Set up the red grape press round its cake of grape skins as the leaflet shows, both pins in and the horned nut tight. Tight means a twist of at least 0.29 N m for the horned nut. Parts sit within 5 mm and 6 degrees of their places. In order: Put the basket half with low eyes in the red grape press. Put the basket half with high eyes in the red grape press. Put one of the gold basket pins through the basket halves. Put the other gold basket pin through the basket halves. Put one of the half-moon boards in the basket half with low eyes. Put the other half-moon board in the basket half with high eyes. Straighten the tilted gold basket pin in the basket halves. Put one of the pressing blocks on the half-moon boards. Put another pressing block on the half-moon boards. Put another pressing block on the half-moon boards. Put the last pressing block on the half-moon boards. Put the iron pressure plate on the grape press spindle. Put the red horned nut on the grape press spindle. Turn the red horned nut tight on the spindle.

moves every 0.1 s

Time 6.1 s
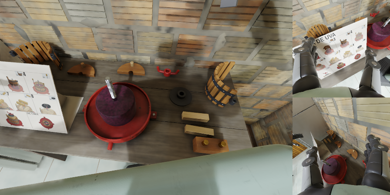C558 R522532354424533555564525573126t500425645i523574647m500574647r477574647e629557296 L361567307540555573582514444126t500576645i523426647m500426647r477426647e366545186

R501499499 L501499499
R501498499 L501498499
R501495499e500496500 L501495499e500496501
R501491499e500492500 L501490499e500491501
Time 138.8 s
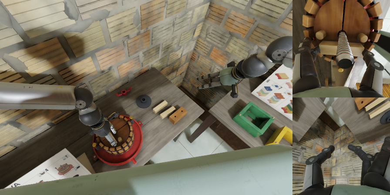C558 R591634361498591542400500494034t500473645i523603629m500525646r477598633e639548276 L450673306503600503563500422109t500565646i523419644m500438647r477421645e385565292

L499504498
hold
hold
hold
Lt500477502m500537500
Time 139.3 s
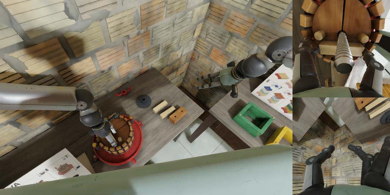C558 R591634361498591542400500494034t500473645i523603629m500525646r477598633e639548276 L450674306502600503562501422109t500566646i523419644m500438647r477421645e385566293

Lt500492502m500512502
Lt500501500m500499500r500499500
Lr500499500
Lr500500499
Lt500500501m500500501
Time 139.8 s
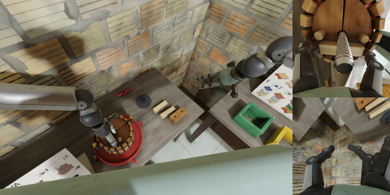C558 R591634361498591542400500494034t500473645i523603629m500525646r477598633e639548276 L450674306502600503562501422114t500568645i523419644m500436647r477420644e385565293

Lt500502501m500498501r500501500
Lt500507500i500493496m500493500r500493497
Lt500508499i500488493m500491499r500489494
Li500485490r500482488
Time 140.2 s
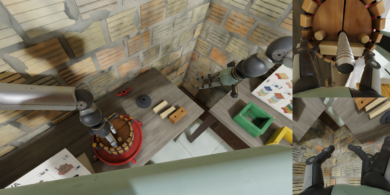C558 R591634361498591542400500494034t500473645i523603629m500525646r477598633e639548276 L450674306502600503562501422122t500571647i523410639m500431648r477412640e385565292

Lt500507498i500487491m500494499
Lt500507497i500492493m500493498r500490492
Lt500508497i500494494m500492498r500494496
Lt500509496i500495496m500491497
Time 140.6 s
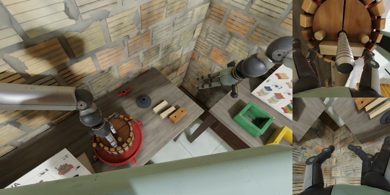C558 R591634361498591542400500494034t500473645i523603629m500525646r477598633e639548276 L450674306502600503562501422122t500571647i523400631m500431649r477399630e385565292

Lt500510495m500490496
Lt500511495m500489495
L500498499t500512495m500488495
L500487499t500513494m500487494
L499473498t500514494m500486494
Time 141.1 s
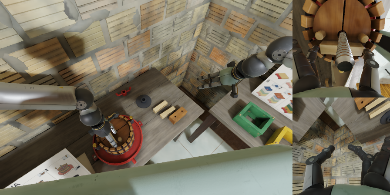C558 R591634361498591542400500494034t500473645i523603629m500525646r477598633e640548275 L450672306502600503562501422126t500576645i523397629m500426647r477398630e385564292

L493462499500496500500t500505497m500494497
L485460501500493500500t500496501m500503501
L469476502499489500500t500493503m500506503e477480479
L454495503499486500500e472490469
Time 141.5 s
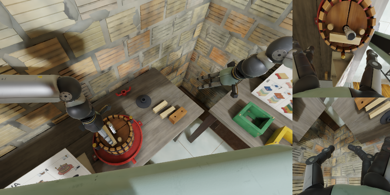C558 R591634361497591542400500494034t500473645i523603629m500525646r477598633e639548276 L443657307502600503570501429126t500578644i523397629m500423645r477398630e377555287

L446506504499484500500
L445510505500484500500m500502501
L447511504500485500500m500501500
L448511504500486501500
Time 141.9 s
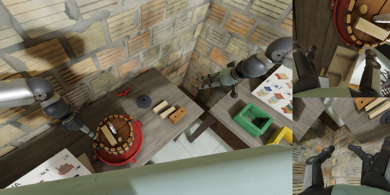C558 R591634361498591542400500494034t500473645i523603629m500525646r477598633e640548276 L420661309502600503585500447126t500576645i523397629m500426647r477398630e366555270

L448512504500485501500
L449512504500485501500
L448512503501485500500e491499478
L449512499501485500500
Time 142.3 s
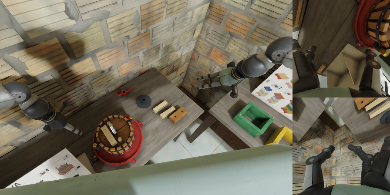C558 R591634361498591542400500494034t500473645i523603629m500525646r477598633e640548276 L397667311501600503595500467126t500576645i523397629m500426646r477398630e360556258

L448512492501484501500
L451513484500483501500
L455513476500482500500
L459513470501482500500
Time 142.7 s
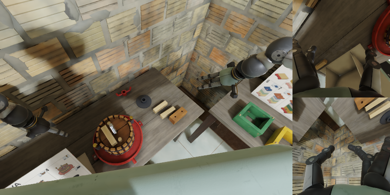C558 R591635361498591542400500494034t500473645i523603629m500525646r477598633e640548276 L376673305500600503600500493126t500576645i523397629m500426646r477398630e357557246

L463513464501483501500
L465513460501484501500
L468512458501484500500
L471511456500484500500
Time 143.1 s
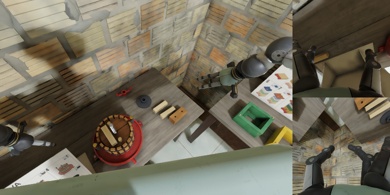C558 R591634361498591542400500494034t500473645i523603629m500525646r477598633e640548276 L360679288499600504598500519126t500576645i523397629m500426646r477398630e355557230

L472511456500485501500
L473512455501485501500
L474512455501485500500
L473512454501485500500
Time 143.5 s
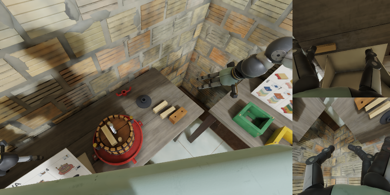C558 R591634361498591542400500494034t500473645i523603629m500525646r477598633e640548276 L348685269498600504591501541126t500576645i523397629m500426646r477398630e355555218

L473513456501485500500
L475515458501485500500
L481519468500488500500
L488520478500492500500
